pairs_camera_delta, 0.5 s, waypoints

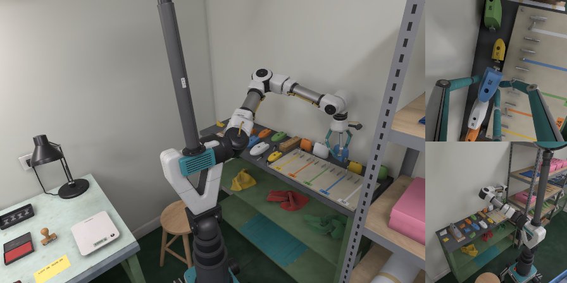R 617 60 1312, 19 83 52, -91 35 -22, 32, tips 0 -42 200, 10 8 199, -10 9 199. Base. Camera 813, -9 -87 -49

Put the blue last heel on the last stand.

position x=-5 y=-11 z=-52 rotation rx=+3.4 ry=+31.9 rz=+20.5 grip=-15 thumb thumb_x=+0 thumb_y=+17 thumb_z=-3 index index_x=-7 index_y=-11 index_z=-4 middle middle_x=+7 middle_y=-9 middle_z=-3 | base forward=+0 left=+0 turn_left=+0.0
